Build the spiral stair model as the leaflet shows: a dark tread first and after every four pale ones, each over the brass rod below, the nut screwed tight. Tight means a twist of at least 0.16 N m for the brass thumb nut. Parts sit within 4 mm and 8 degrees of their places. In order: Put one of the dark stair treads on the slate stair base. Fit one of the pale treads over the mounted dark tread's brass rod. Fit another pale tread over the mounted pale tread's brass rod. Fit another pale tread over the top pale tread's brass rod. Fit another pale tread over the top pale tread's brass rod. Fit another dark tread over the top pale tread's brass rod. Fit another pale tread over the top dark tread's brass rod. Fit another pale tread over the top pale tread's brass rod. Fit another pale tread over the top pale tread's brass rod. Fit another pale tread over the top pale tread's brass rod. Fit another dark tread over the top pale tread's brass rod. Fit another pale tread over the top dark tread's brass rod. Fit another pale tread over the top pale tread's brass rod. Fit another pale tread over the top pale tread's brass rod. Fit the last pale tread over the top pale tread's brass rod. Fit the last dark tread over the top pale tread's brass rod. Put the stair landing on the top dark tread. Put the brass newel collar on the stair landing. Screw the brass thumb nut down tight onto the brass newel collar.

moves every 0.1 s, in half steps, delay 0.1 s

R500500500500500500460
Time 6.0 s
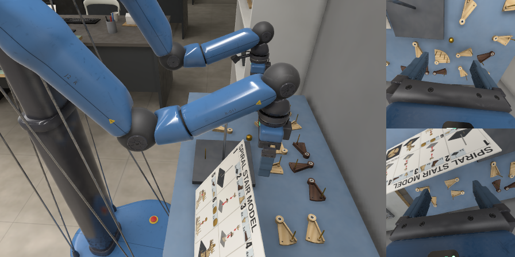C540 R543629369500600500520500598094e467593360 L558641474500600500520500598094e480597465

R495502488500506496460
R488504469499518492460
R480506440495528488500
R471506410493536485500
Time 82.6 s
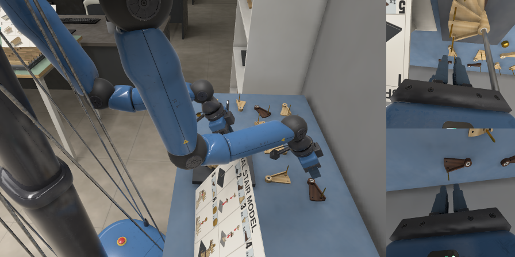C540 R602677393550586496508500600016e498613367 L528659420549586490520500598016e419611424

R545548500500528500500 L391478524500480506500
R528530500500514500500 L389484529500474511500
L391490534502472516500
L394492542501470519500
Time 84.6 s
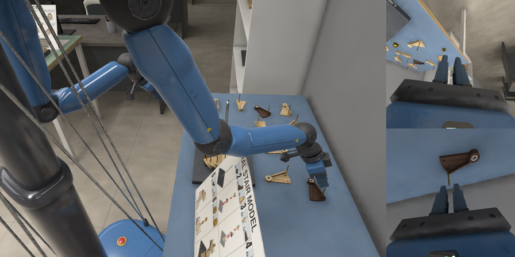C540 R609684393549587489521500598016e509610372 L461657491538585535431501573016e381616415

hold
hold
R504510499
R509522495
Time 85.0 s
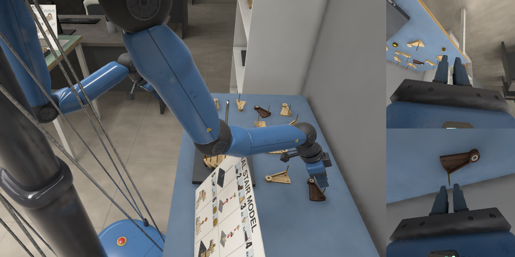C540 R609686392549587489521500598016e510609372 L461657491538585536431500573016e381616415

R518540491500502500500
R524552491 L500500500
R521544492
R511528496
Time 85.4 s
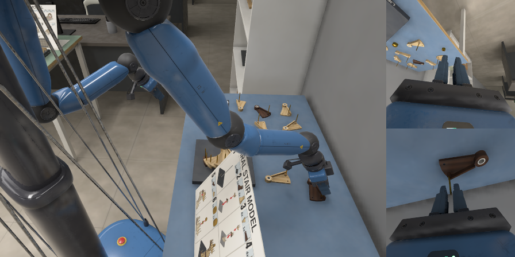C540 R614694391549587489522500597016e519604374 L461657491538585536431500573016e381616415

R504512499
hold
hold
hold
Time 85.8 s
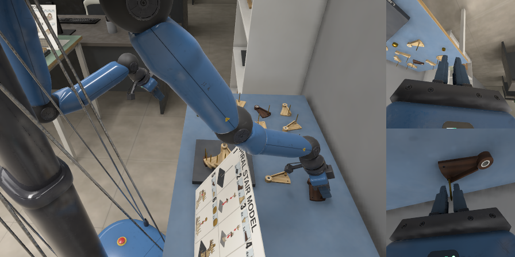C540 R614696391549587489522500597016e521603375 L461657491538585536431500573016e381616415

R500500500500500500484
hold
hold
hold
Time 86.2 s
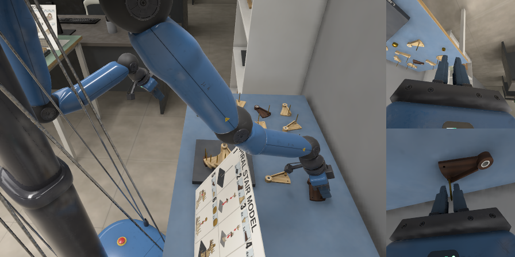C540 R614696391549587489522500597005e521603375 L461657491538585536431500573016e381616415

hold
hold
R500496500
R500478500
R498454501
